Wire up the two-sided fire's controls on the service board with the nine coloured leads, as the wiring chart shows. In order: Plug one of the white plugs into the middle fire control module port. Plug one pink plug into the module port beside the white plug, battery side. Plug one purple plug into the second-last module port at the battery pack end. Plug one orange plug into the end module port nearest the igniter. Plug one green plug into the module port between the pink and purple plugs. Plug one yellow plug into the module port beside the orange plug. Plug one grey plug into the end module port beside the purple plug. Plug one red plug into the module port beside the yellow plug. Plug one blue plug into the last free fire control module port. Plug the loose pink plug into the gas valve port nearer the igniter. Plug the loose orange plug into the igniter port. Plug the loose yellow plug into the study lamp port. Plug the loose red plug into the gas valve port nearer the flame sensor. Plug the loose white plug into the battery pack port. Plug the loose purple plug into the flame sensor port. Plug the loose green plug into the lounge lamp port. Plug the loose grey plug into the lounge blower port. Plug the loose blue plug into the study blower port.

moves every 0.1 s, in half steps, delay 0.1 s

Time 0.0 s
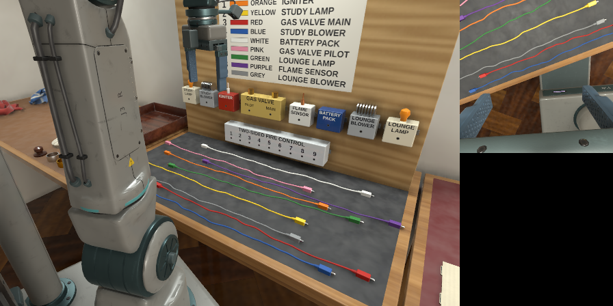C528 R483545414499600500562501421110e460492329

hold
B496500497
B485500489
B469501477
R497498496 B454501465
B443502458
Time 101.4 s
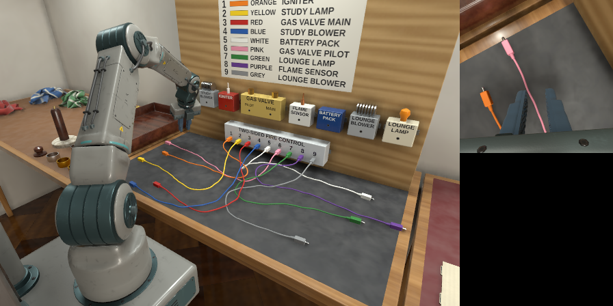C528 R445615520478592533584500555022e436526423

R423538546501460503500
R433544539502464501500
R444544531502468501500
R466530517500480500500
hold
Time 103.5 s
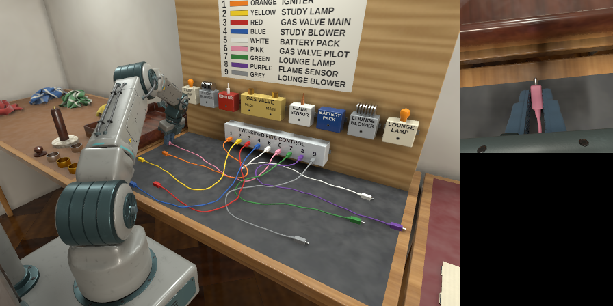C528 R424636531467591524559500581012e435548437

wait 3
R510478498500508500500
R521450492500516500500
R531422486502526501500
R539416478500536500500
R544418476500540500500
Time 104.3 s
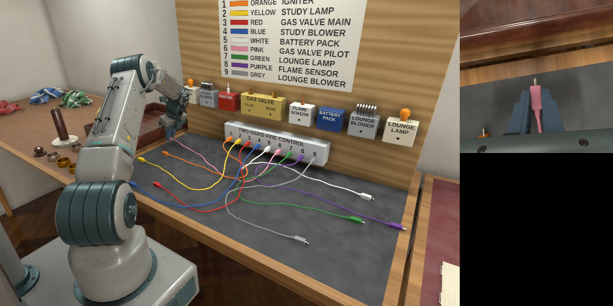C528 R428628530469591527567500575012e435541433

R548420474500542500500e482436454
R554426470500542500500
R556430464498542499500
R562438461499542497500
R568444459501542498500
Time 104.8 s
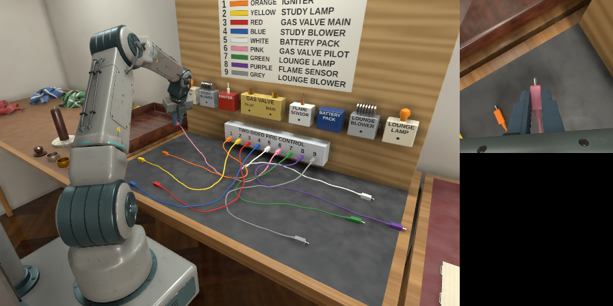C528 R440609523481591536589500546012e432524422

R572454454500540500500
R576460450498540499500
R578466450498542499500
R576470450500542500500e491472467
R580476447500542500500
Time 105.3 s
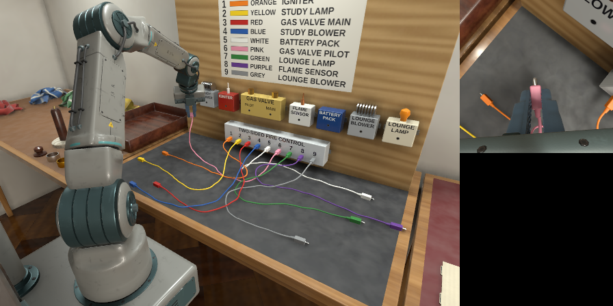C528 R459597511495591540599500511012e431514411

R583480446500542500500
R584484448498542499500
R586486452498542499500
R588488457498540499500
R591490465501540498500
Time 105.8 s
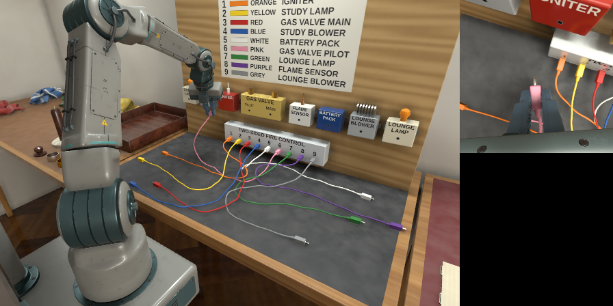C528 R479592499510592539597500475012e431509405

R595494476501542498500e505516522
R592500488500540500500e508528535
R581506502500528500500
R567508513500516500500
R539504511
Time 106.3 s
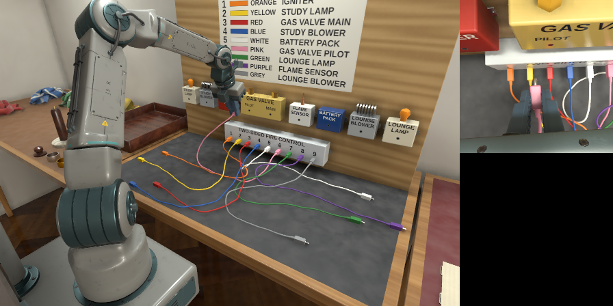C528 R502591494522592534583500445012e434513410

R515502507
hold
hold
hold
hold
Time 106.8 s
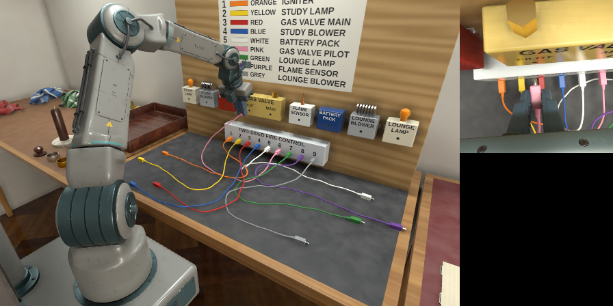C528 R507592496523591533582500443012e437516413

hold
R498498499
hold
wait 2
R509500509
R518500517
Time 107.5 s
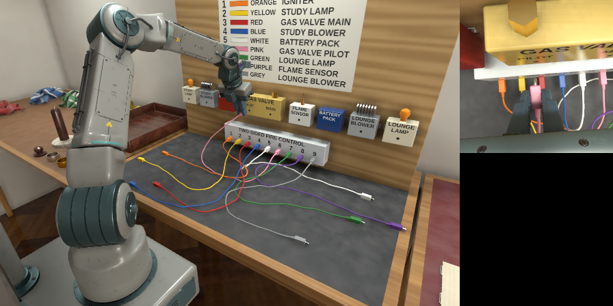C528 R507592496523591533582500443012e437516413

R521500521
R516500518
R512498517
R514500518
R518500524
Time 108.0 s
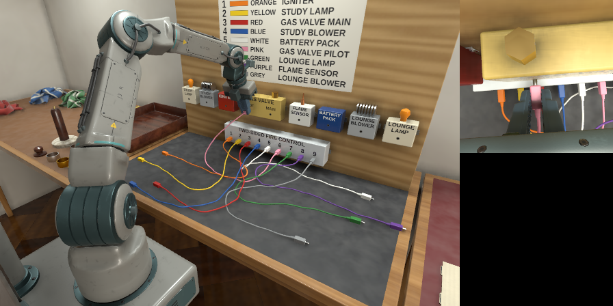C528 R511592500522592533582500443012e440519417

R519500526
R517500525
hold
hold
R505500509
R498500499
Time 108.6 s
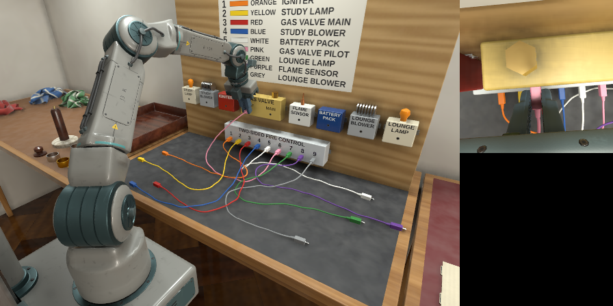C528 R512592501521593531582500443012e442522419

R497500496
hold
hold
R499498497500500500510
hold
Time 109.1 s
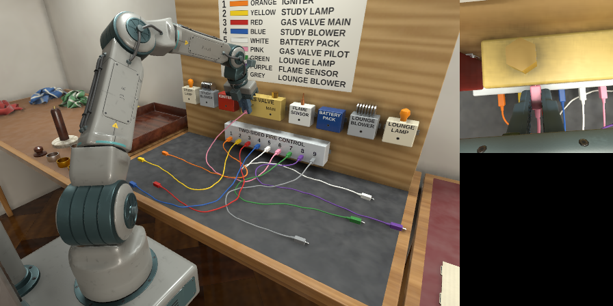C528 R512592501523591533582500443012e441520418

hold
hold
hold
hold
R484476486500496500500
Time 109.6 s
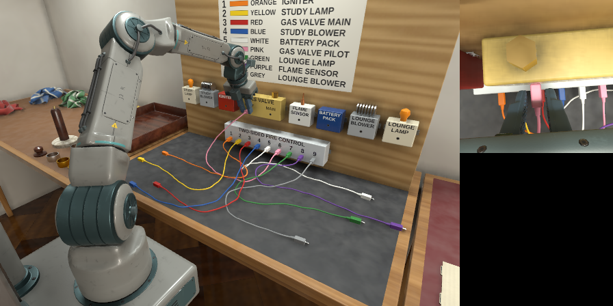C528 R511592501523591533582500443022e441520417

R467456471500490500500
R443450456500478500500e471444440
R427468448500466500500e472440427
R414488447500458500500
R410500447500458500500
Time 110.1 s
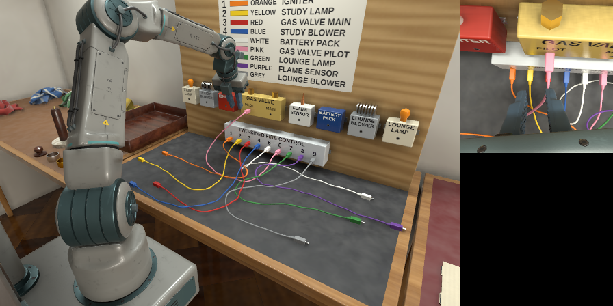C528 R499584492517591537591500458022e436510406

R407512459499458502500
R405524471497458501500
R404534488498458499500
R404540502500458500500
R407546519499458502500
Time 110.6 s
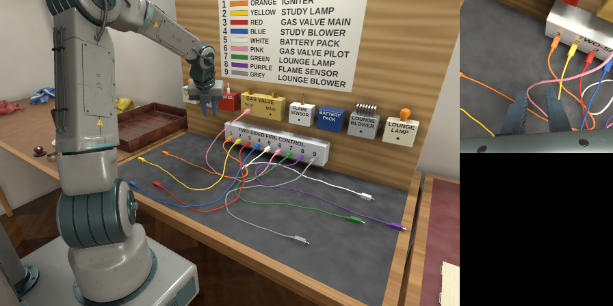C528 R476589484503591541600499494022e434500390

R416548529499458502500
R420552540499458502500e494522541
R424552544500458500500
R425554547500458500500
R428556546500458500500
